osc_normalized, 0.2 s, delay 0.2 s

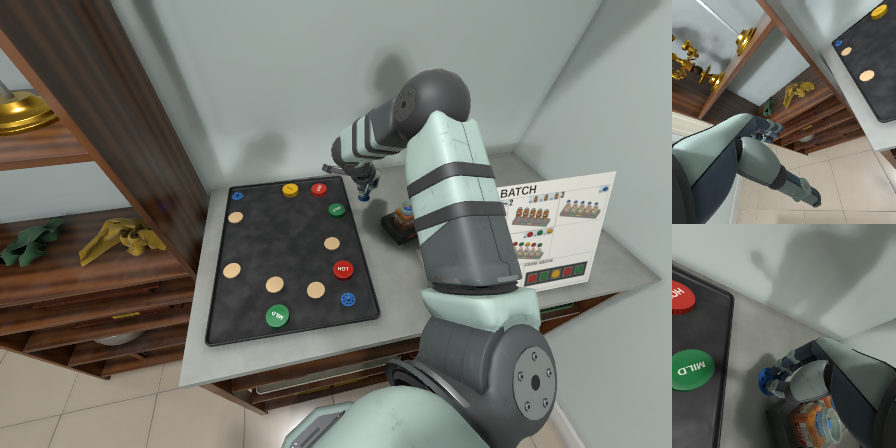R 521 -487 108, 0 0 -100, 33 -94 0, 5, tips 13 29 105, 20 46 106, 5 47 105, -8 35 51. L 379 229 321, 0 0 -100, -100 0 0, 81, tips 13 10 103, 18 -89 104, 3 -89 105, -11 -90 102. Base. Head -39 49. Camera 115 -49 639, 51 -41 -75, -63 -78 0

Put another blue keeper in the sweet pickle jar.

[-0.160, -0.234, 0.071, -0.006, 0.005, -0.183, 1.00, 0.000, 0.000, 0.000, 0.000, 0.000, 0.000, 0.001, -0.010, -0.004, 0.000, 0.000, 0.000, 0.000, -0.002, 0.000, 0.000, 0.000, 0.000, -1.00, 0.000, 0.000, 0.000, 0.000, 0.000, 0.000, 0.000, 0.000, 0.000, 0.000, 0.000, 0.000, 0.000, 0.000, 0.000, 0.000, 0.000]
